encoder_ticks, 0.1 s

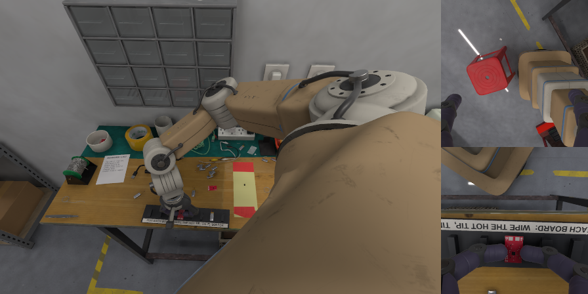R joints 62 25 -101 87 -65 -25 118, 322 -200 11, 0 0 -100, 86 52 0, 13, tips 0 -16 130, 0 14 130. L joints 134 46 -116 137 -73 25 -92, 279 285 339, 0 0 -100, 0 -100 0, 126, tips 0 75 146, 0 -74 147. Torso joints 574. Base. Head -55 50. Camera 61 -62 689, 37 -53 -77, -82 -57 0
2748,2329,901,3041,1313,1763,3395,13,0,-16,130,0,14,130,3576,2568,724,3611,1222,2329,1006,126,0,75,146,0,-74,147,574,0,0,2048,1422,2617

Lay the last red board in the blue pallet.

2754,2332,904,3053,1303,1763,3404,0,0,-14,128,0,11,128,3576,2569,724,3611,1222,2329,1006,126,0,75,146,0,-74,147,574,0,0,2048,1423,2617
